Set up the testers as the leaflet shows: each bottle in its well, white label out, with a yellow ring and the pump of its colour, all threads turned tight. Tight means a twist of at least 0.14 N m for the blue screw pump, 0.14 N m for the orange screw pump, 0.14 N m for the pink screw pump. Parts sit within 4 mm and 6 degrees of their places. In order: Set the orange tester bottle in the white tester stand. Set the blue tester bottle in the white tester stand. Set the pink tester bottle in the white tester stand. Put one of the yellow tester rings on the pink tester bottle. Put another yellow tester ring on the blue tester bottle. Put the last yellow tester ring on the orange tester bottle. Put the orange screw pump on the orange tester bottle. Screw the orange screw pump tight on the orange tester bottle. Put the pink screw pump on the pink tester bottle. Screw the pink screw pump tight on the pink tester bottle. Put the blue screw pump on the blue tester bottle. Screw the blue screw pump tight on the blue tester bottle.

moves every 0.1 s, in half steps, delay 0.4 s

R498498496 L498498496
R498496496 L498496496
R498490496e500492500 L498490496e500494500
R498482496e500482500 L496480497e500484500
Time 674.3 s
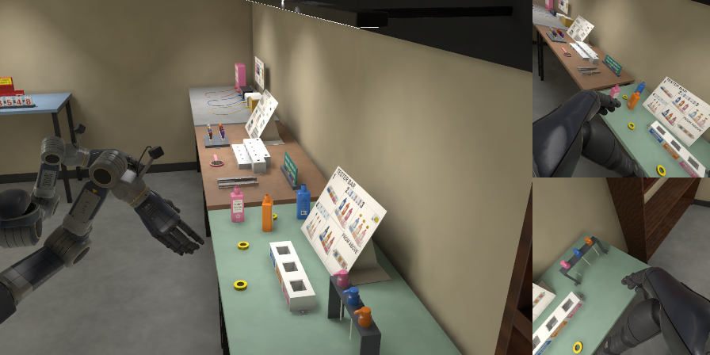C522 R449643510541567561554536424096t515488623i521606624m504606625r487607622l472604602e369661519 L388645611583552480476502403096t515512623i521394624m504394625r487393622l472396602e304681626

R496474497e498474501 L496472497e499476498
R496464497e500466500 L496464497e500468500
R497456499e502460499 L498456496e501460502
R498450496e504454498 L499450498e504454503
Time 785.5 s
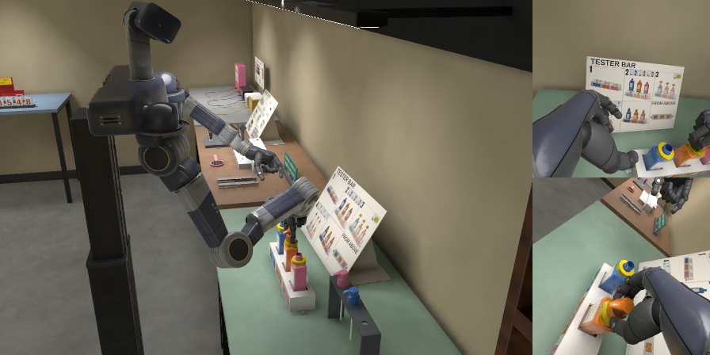C522 R518698595500600500496500600023t515528623i525566625m506566624r490540562l479539556e474664515 L503671660526567430406500466037t515489624i515417625m506457574r490459566l478461559e402596703

R499500498500544500500t511520494i498491497m500487495r499501498l500501498
R498500496500534500500t512516496i498494498m500489496
R498500496499520498500t513513497i498496499m499491497r500501499l500501499
Rt513512497m499490497r500501499l500501499
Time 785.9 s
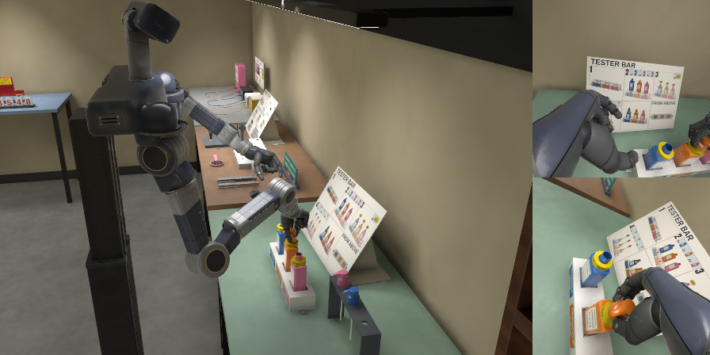C522 R518698595500600501548500588022t509528623i524563625m506567625r491540559l479540553e459671517 L503671660526567430406500466037t515489624i515417625m506457574r490459566l478461559e402596703

R498500496
Rt510518495i498492498m500489496r500501499
Rt510524492i498489496m500486494r500502499
Rt510527491i498488496m499485494
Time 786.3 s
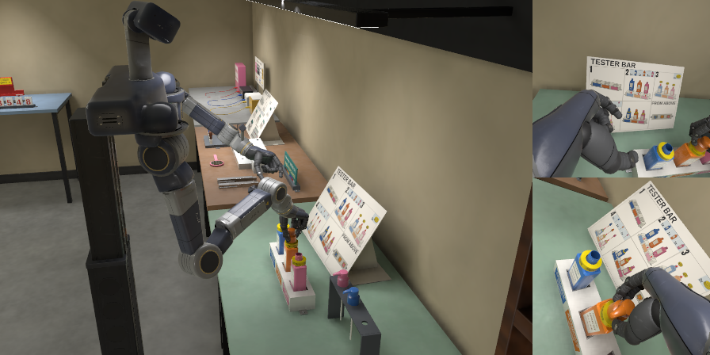C522 R518698595501600500565499576024t511527624i524564625m506567626r490541557l479541552e454672519 L503671660526567430406500466037t515489624i515417625m506457574r490459566l478461559e402596703

Rt505514496i499494498m499492497r499500500
Rt499500500i500501500m500501500r500499500
R498488496t500498500i500502500m500502500e515494495
R498468496t501497500i499503500m500503500r500499500e526490494
R510448493500496500500t501497500i499504500m500503500e542484496
R531434486501488502500t501493500i500509500m500508500r500499502l500499501
R553440473501478502500t501491500i500512500m500510500r500499504l501497503
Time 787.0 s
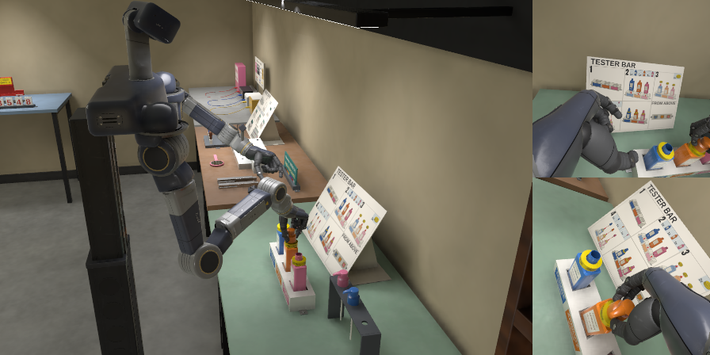C522 R518698595501600500564499577025t512526624i524564625m506567625r490542556l478541551e454673519 L503671660526567430406500466037t515489624i515417625m506457574r490459566l478461559e402596703

R575456458500466500500t502493500l500498505
R586470444500460500500r500499506l500499503
R585476436500460500500l500500502
R579480428500460500500r500500504l501500502
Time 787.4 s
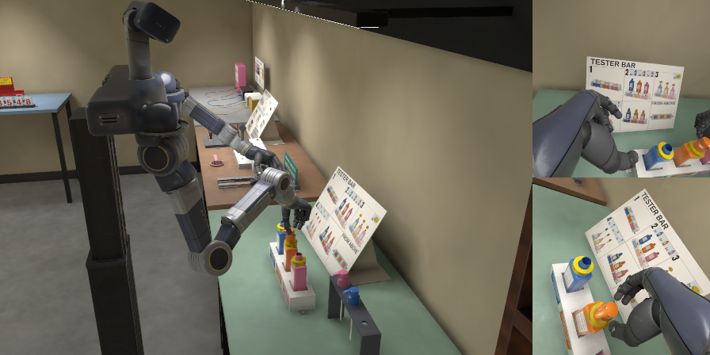C522 R521688594500600500562500579034t513522624i524570625m506571625r490541557l478541551e463669517 L503671660526567430406500466037t515489624i515417625m506457574r490459566l478461559e402596703

R570486419502458499500r500500502
R560490410502458499500r500500502
R551496406500460500500l500500502
R539502400500458500500
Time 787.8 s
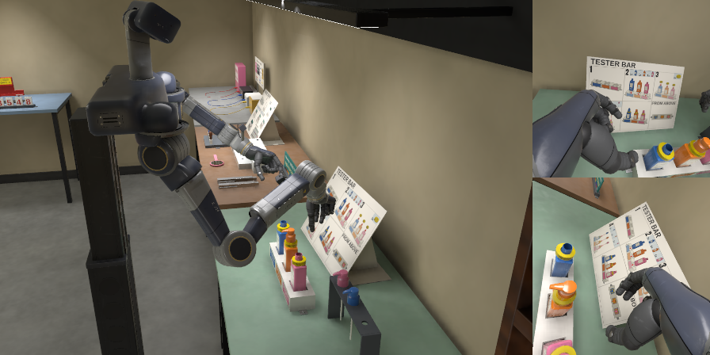C522 R539681583500600500537500593050t515515624i524579625m506579625r490540563l478539556e478660512 L503671660526567430406500466037t515489624i515417625m506457574r490459566l478461559e402596703

R526508395500456500500
R506514395499456498500l500500501
R486518399499456498500
R473518415500462500500
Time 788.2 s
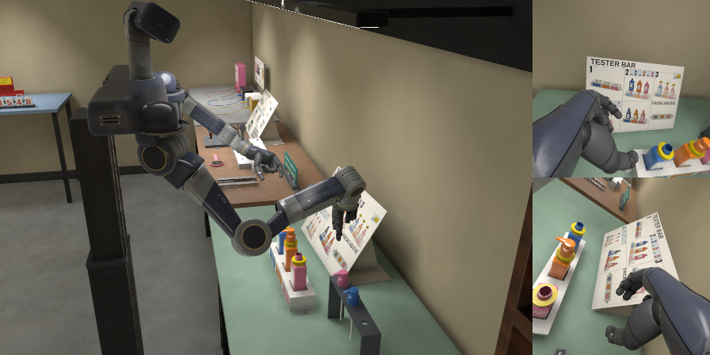C522 R553679564500600500507500600050t515514624i524579625m506579625r490540566l479539558e489649507 L503671660526567430406500466037t515489624i515417625m506457574r490459566l478461559e402596703

R473514442500474500500
R480510467500486500500e495496485
R490504487498494501500
R496500497
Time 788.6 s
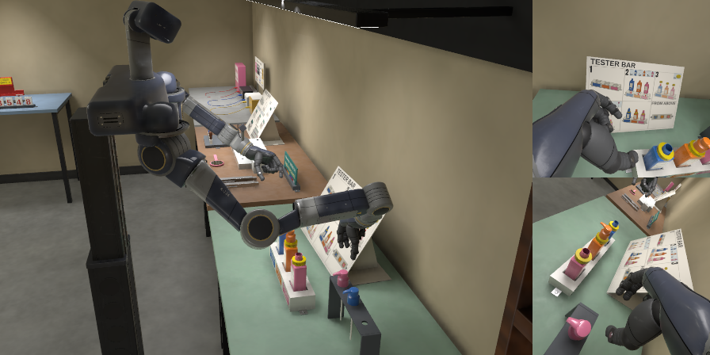C522 R556682542500600500474500596050t515514624i524579625m506579625r490540566l479539559e493642502 L503671660526567430406500466037t515489624i515417625m506457574r490459566l478461559e402596703

hold
hold
R498514501
R498532501499500498500
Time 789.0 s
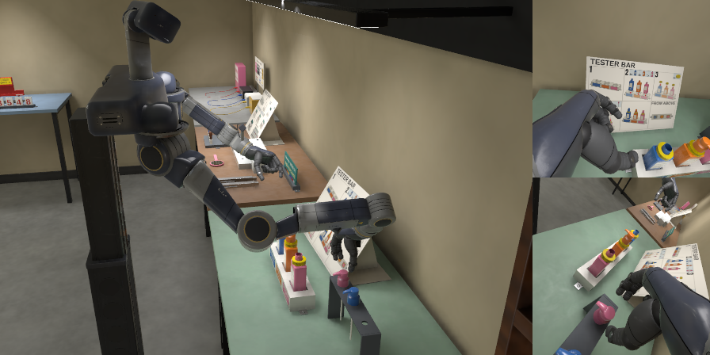C522 R552684533500600501461499592050t515514624i524579625m506579625r490540566l478539559e491641498 L503671660526567430406500466037t515489624i515417625m506457574r490459566l478461559e402596703

R498550501
R498556501
R498548501
R497534499
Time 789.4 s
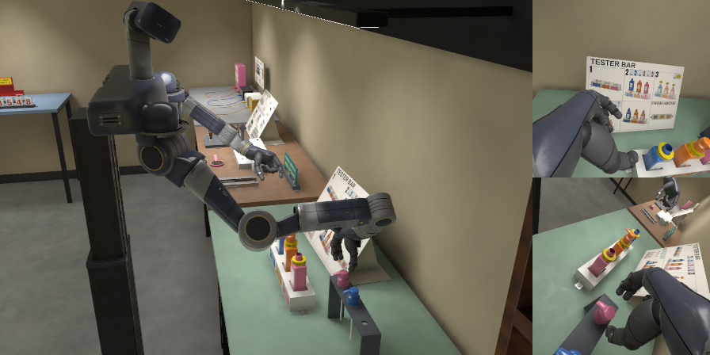C522 R552685533500600500461500592050t515514624i524579625m506579625r490540566l478539559e492641499 L503671660526567430406500466037t515489624i515417625m506457574r490459566l478461559e402596703

R497518499
R497504499
hold
hold
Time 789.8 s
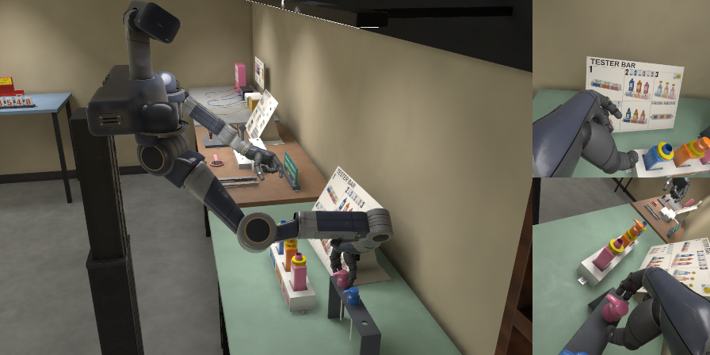C522 R552696534500600500461500592050t515514624i524579625m506579625r490540566l478539559e491643501 L503671660526567430406500466037t515489624i515417625m506457574r490459566l478461559e402596703

Rt500504501i500496501m500496500
Rt500512501i500488501m500488500
Rt500512500i500488500m500488500
Rt500511500i500493500m500489500
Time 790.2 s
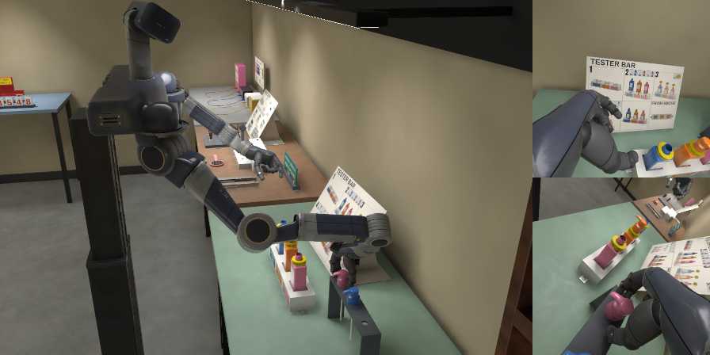C522 R552699534500600500461500592050t515514624i524579625m506579625r490540566l478539559e491644502 L503671660526567430406500466037t515489624i515417625m506457574r490459566l478461559e402596703

Rt500504500i500494500
Rt501506498i499494498m500497498
Rt502523492i498486496m500490495r500501498l500501498
Rt504536484i498482493m500485492r500500497l501500497
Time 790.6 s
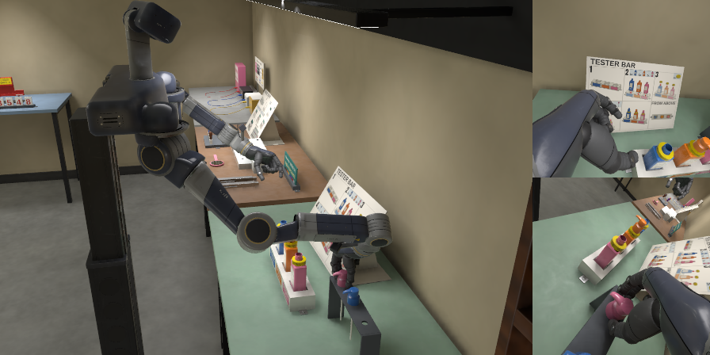C522 R552699534500600500461500592028t515525625i524568626m506568626r490540566l478539559e491644501 L503671660526567430406500466037t515489624i515417625m506457574r490459566l478461559e402596703

R497496499t503527490i498487496m500489496r500500497l501501497
R497480499t502522492i498488496m500490496r500500497l501501497
R497460499t502521493r500500497
R497434499t502520494m499491497r500500497l500500498
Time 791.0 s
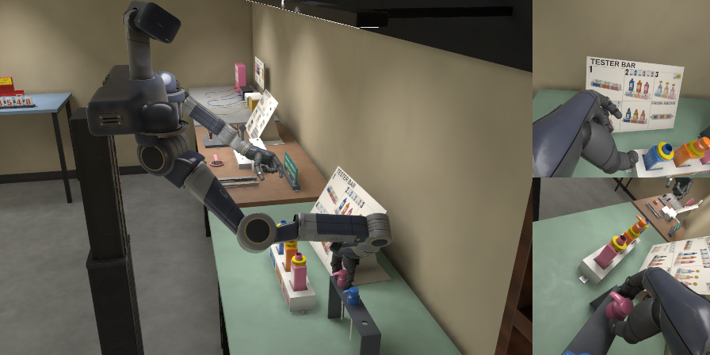C522 R552699534500600500461500592024t515527624i524566625m506565625r490540565l478539558e491644501 L503671660526567430406500466037t515489624i515417625m506457574r490459566l478461559e402596703

R496414497t502519495i498489497r500500497l500500498
R496402497t502518495m500492497l500500498e512472483
R497398499i498490497r500501497l500501498e517466485
R496400502t502520494i498489497m500492497l500501498e520464491
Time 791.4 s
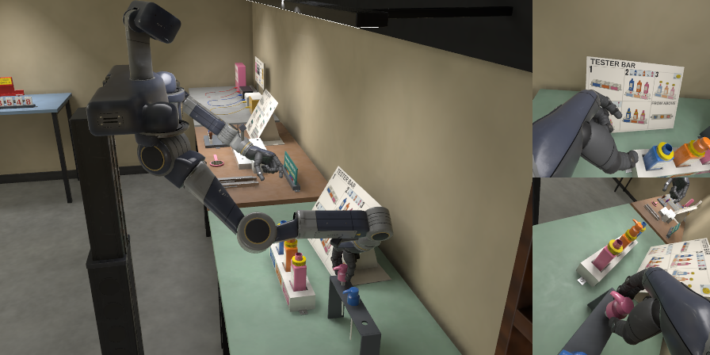C522 R552693534500600500461501592023t515528624i524566625m506565625r490540561l479540555e491643501 L503671660526567430406500466037t515489624i515417625m506457574r490459566l478461559e402596703

R492404506t502524492i498487496m500490496e516460488
R474420525t503528490i498485495m499488495r499501499l500501499e507466477
R456444547e495478471
R442474565500498500500r499502499e489490472
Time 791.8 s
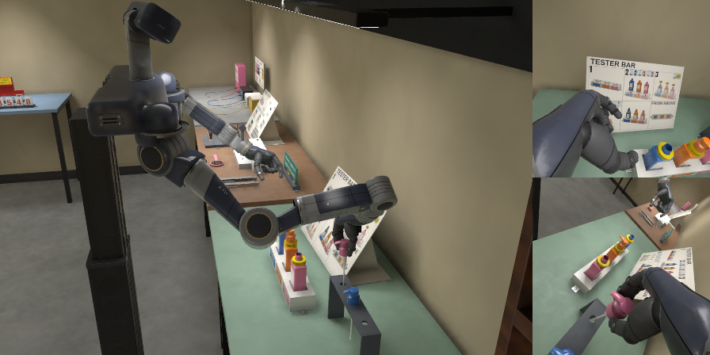C522 R552671534501600500461501592024t515527624i524566625m506565625r490541558l479541552e493638497 L503671660526567430406500466037t515489624i515417625m506457574r490459566l478461559e402596703

R434494575e488504484
R430504577503498501500e489520501
R432506576503498501500t502526491m501489496e493526512
R436506574503496501500t502525492i498486496
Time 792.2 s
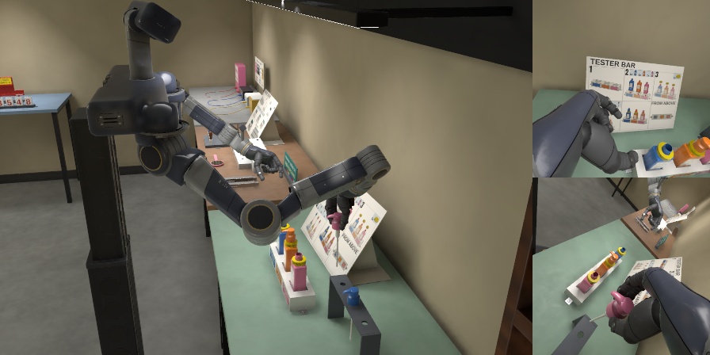C522 R545656541501600499461501592023t515528624i524566625m505565625r490542556l478542551e494632492 L503671660526567430406500466037t515489624i515417625m506457574r490459566l478461559e402596703

R441506567t501517495i499490497m501493497
R456512547t501515496i499491498m500494498
R473516526t501515496
R487512510t501514496i498492498
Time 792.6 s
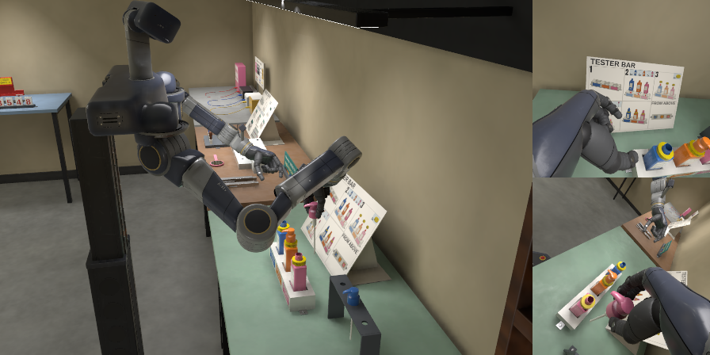C522 R531657558501600499459501591023t515528624i524566625m506565625r490543556l478542551e491635491 L503671660526567430406500466037t515489624i515417625m506457574r490459566l478461559e402596703

R496504500t501515496
Rt501516495i498491497
Rt501518495i499490497m500493497
R497500499i499489497m500492497
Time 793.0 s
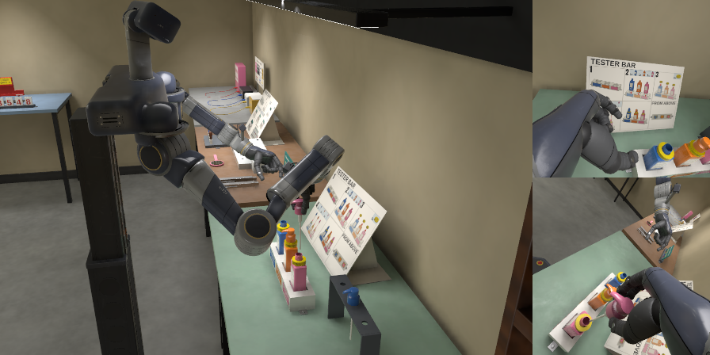C522 R523659568501600500458500591024t515527624i524566626m506566625r490543556l478542551e490640494 L503671660526567430406500466037t515489624i515417625m506457574r490459566l478461559e402596703

R499512498500498500500t502520494
R500528496m500491497
R498544496
R498556496e485518501
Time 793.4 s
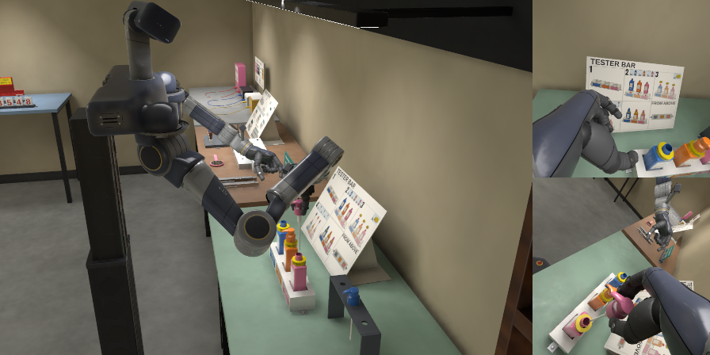C522 R523660568501600500458500591024t515527624i524566625m506566625r490543556l478542551e490640495 L503671660526567430406500466037t515489624i515417625m506457574r490459566l478461559e402596703

R499572498e480522500
R499584498500500500500
R496586497
R496578497t503522493i497488496m499490496
